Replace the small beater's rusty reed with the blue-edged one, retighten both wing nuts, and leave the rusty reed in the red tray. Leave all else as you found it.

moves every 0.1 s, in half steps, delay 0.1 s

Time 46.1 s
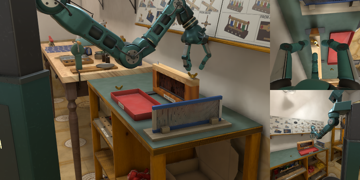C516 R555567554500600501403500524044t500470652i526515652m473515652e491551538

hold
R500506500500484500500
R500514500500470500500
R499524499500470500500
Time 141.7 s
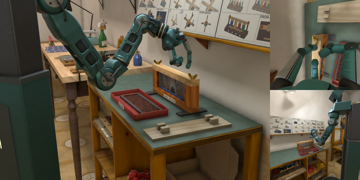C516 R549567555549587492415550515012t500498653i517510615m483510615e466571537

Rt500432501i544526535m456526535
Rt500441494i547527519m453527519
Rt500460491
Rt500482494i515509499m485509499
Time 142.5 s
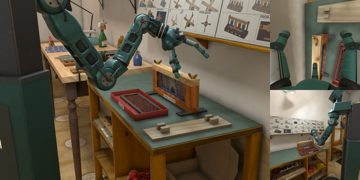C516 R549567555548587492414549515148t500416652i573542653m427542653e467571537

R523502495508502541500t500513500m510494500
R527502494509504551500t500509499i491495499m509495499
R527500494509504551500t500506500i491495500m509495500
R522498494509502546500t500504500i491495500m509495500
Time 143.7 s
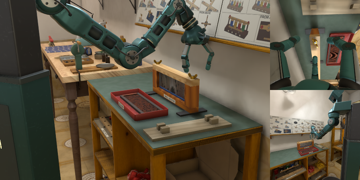C516 R555568554500600500402500521077t500447653i538522653m462522653e491552538

Rt500512500i490494500m510494500
Rt500512500i495497500m505497500
Rt500512500i496498500m503498500
Rt500505500
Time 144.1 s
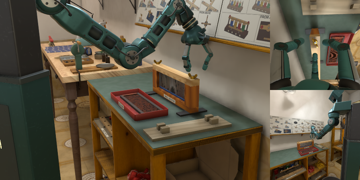C516 R555568554500600500402500520052t500461653i528516653m472516653e490552538

Rt500503499i493496498m507496498
Rt500501500i499499500m501500500
R500504500t500502500
R501522501t500505499i496498499m504498499
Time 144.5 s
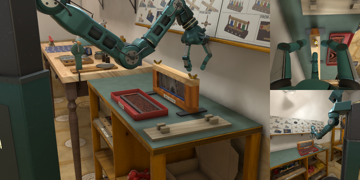C516 R555568554500600500402500521045t500465652i525514652m475514652e490552538

R500538503500502500500t500502500i498499500m502499500
R499542501t500506500i493496500m507496500
R500534500t500510501i491495501m509495501
R500520500t500511500i490494500m510494500
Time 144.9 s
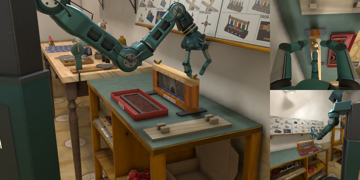C516 R555575554500600500402500521036t500470652i521512652m479512652e487556537

Rt500512500i490494500m510494500
Rt500512500i495497500m505497500
Rt500505500i500500499m500500499
Rt500505500i500500499
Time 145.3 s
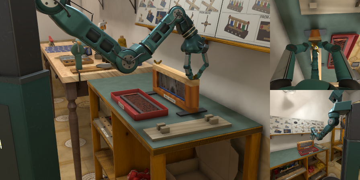C516 R555576554500600500402500521016t500484653i514508654m486508654e487556537

Rt500507499
Rt500506500
Rt500506499
Rt500507499
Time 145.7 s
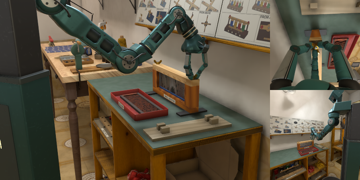C516 R556576554501600500402501521015t500488654i515509653m485509652e487556537

Rt500506499
Rt500507496i492495496m506497497
Rt500511493i485492492m512493494
Rt500515491i481489489m516491491
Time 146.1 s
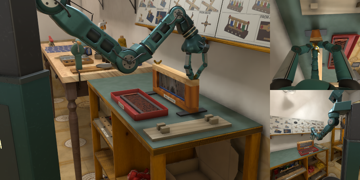C516 R556577554501600500402501521012t500489653i514508653m487508651e487556537

Rm514492492
Rt500514493
Ri483490490
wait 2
R494502500500516503500
R494502500500534503500
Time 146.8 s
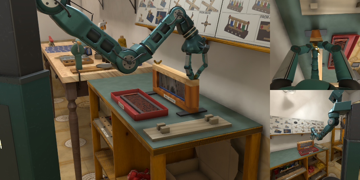C516 R556577554501600500403501523011t500490653i514508652m487507651e488555537

R494502500499544501500
R494502500500548500500
R496502501501548501500
R494502503500548503500
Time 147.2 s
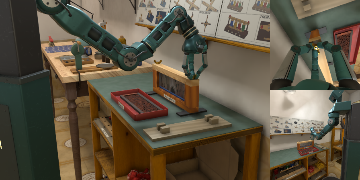C516 R556577554501600500417500556011t500490652i514508652m487507651e489553540

R494502503499548501500
R494502503499548501500
R496502504500544500500
R496502504500540500500
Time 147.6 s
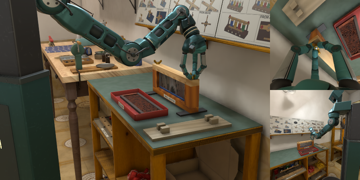C516 R556577554500600500437500577011t500490653i514508653m488507651e491549543

R496502504501526501500
R494504503500510503500
R493504504t500513493m512494493
Ri481488489m512495494
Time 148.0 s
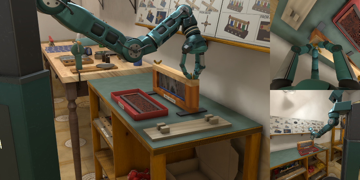C516 R556577554500600500448500585010t500490652i516509653m489506651e493547543

Rt500509495i485491492m509496495
Rt500503499i495497498m503499499
Rt500499500i501500500m499500500
Rt500499500m499501500
Rt500498500i501501500m498501500
Rt500498499i502501500m498501500
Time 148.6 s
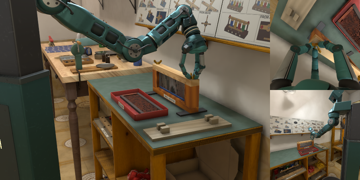C516 R556577554500600500448500586014t500488653i517510653m487507651e492547543

Rt500493499i505503500m495503500
Rt500484499i511506500m489506501
Rt500478499i516509500m486508501
Rt500479499i517510500m490506501
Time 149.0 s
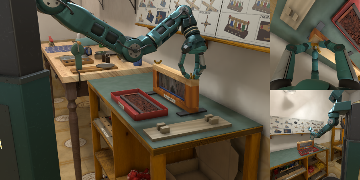C516 R555577554500600500448500586042t500470652i527516652m477513651e492547543

Rt500492500m494503501
Rt500502501i500500501m496502501
R501500501t500506501i494496500
Ri492495501m496502502
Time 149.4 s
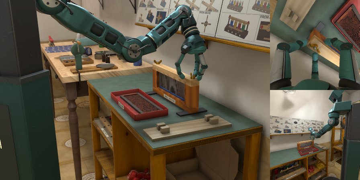C516 R555577554500600500449500586049t500468652i532518653m474515652e492547543

Ri494497500
Rm501500500
R500498500
R500488500500492500500
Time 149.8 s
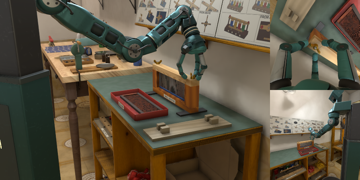C516 R555577554500600500449500586045t500469652i526515653m473516653e492547543

R500476500500482500500
R500472500500480500500
R497474503501482499500
R495484521502482493500
